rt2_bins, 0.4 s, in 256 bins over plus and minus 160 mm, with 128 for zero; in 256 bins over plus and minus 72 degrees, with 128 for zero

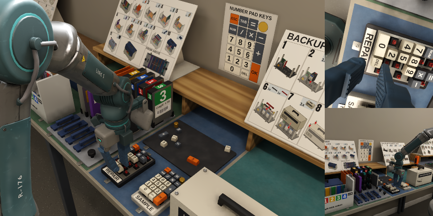R 392 237 61, 3 1 -100, 100 9 3, 21. Base. Camera 72 -344 699, 52 64 -57, 78 -63 0

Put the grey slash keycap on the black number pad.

0 202 128 131 129 113 129 196 128 128 128
